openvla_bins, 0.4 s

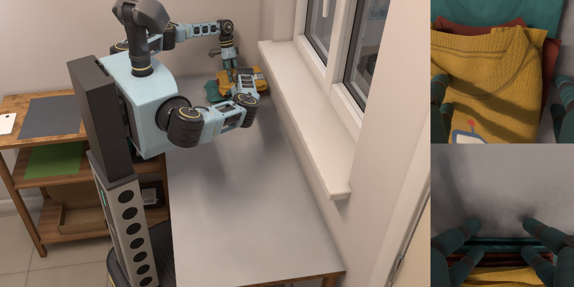R 105 -188 1907, -4 34 94, -99 11 -9, 44, tips 18 -30 131, 19 30 131, -19 30 131, -19 -30 131. L 77 -314 2008, 18 91 38, -12 -36 92, 112, tips 19 66 131, 19 -66 131, -19 -66 131, -19 66 131. Base. Camera 1119, -3 -76 -65

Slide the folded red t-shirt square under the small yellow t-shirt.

128 127 127 128 128 128 100 128 128 128 128 128 128 128 128 128 128 128 128 126 129 126 128 133 132 255 128 128 128 128 128 128 128 128 128 128 128 128 128 128 128
